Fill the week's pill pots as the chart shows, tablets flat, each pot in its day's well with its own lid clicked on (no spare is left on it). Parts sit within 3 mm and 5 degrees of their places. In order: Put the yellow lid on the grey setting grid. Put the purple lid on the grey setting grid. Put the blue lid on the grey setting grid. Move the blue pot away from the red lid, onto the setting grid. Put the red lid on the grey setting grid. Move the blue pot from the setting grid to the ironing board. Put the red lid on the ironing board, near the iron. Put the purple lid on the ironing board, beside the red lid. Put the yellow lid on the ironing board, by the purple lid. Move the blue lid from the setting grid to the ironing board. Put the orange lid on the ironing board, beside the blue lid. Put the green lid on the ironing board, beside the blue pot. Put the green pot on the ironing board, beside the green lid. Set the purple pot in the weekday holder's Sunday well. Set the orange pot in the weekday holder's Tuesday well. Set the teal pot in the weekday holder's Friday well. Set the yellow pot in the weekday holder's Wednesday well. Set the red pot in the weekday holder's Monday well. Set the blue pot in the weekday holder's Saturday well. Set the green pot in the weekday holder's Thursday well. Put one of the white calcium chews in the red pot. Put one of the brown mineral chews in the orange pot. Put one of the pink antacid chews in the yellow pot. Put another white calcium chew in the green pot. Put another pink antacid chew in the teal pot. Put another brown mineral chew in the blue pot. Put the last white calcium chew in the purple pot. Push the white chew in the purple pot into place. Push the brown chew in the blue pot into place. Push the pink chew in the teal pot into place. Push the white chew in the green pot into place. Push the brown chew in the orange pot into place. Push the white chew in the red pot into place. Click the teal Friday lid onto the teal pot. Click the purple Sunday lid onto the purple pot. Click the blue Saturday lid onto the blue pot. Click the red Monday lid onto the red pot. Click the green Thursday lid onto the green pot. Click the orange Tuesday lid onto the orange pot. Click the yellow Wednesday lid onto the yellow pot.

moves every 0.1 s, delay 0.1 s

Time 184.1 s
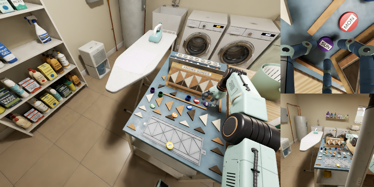C550 R624656360500600507521494598047t500468647i527516647m473516646e585586278

hold
hold
R501506500499494498500
R502512499499489496500
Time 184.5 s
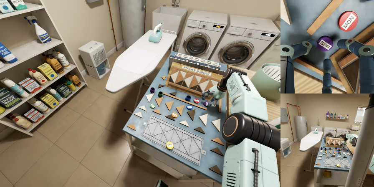C550 R624657360500600506517494598047t500468647i527516647m473516646e585586279

R501514499500491497500
R501512499500495498500
R500510500
R500506500
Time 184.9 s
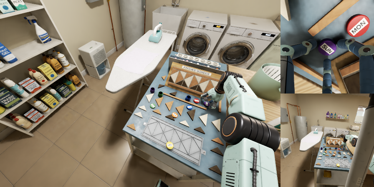C550 R625662359503600506508494600047t500468647i527516647m473516646e584586279

R500503500
hold
hold
Rt500510500i491495500m509495500
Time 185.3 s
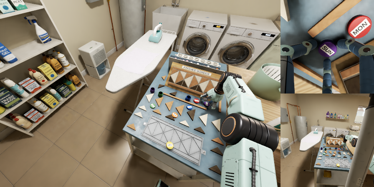C550 R625663359503600506508494600047t500469646i527516647m473516646e585586279

R500502501t500507498i491495497m509495497
Rt500518493i478487489m521488490
Rt500526487i468482479m531482480
Rt500528486i467481478m533481478
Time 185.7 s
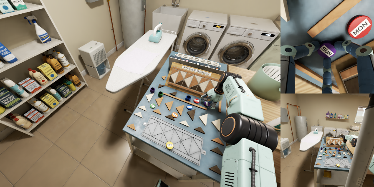C550 R625663359503600506508494600032t500475645i520512645m479512645e585587279

hold
Ri469481479
hold
Rm530482480
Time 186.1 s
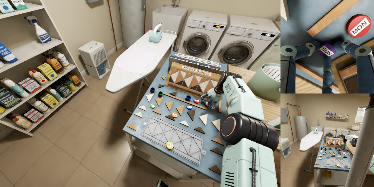C550 R625662360503600506508493599026t500477645i518512645m485509643e585586279

R499497499i470481478
R498489499
R491481495t500524488i473482481m523486484
R479481487499498501500t500518492i480485488m517491491
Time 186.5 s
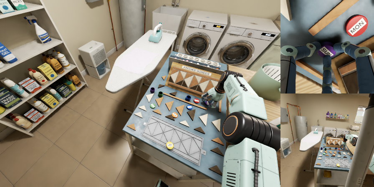C550 R623658358503600506508493599023t500477645i516513644m487507642e583579277

R465483479499496501500t500519491i479483486
R454487472499496500500t500508498i488493494m510496496
R450490469499496500500t500488507i513508508m486510510
R469495480t500489506
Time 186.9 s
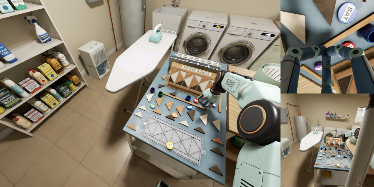C550 R605652347503600506502494600001t500489642i507504641m494501640e575554270

R490499493t500490504
Rm495504502
R500501500499500501500
hold
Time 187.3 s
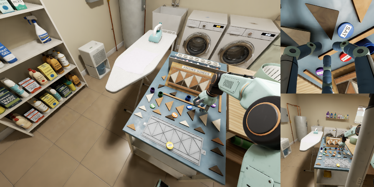C550 R602652345502600505501495600026t500479647i518510646m482511647e574551269

hold
R509495503501501500500t500498500i502501500m498501500
R520491507501501499500t500489500i509505500m491505500
R536493512502502499500t500490500m491505500
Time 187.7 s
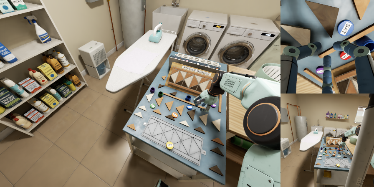C550 R606650347502600506502494600033t500475647i521512646m479512647e575553270

R549499516503503498500
R555506517504503498500
R552511517504503498500i501501500
R539515513503502498500
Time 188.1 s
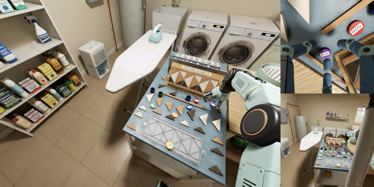C550 R628652354505599510506489599047t500468647i527516646m473516647e585569273

R523516508502501498500
R510510503
hold
R500500501
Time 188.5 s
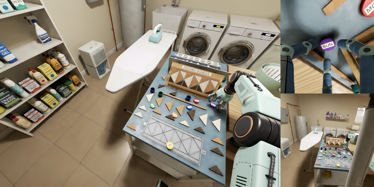C550 R634656356506599512507488599047t500468647i527516646m473516647e588578275

hold
hold
R501505502
R503511503
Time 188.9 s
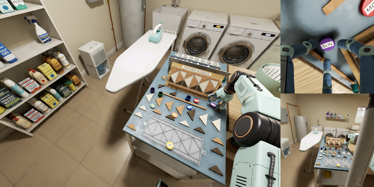C550 R635657357507599512507488599047t500468647i527516646m473516647e588579275

R503513503
R501511502t500506500i495497500m505497500
R500509500t500503499i497498499m504498499
R500505500t500512496i485491494m516491494
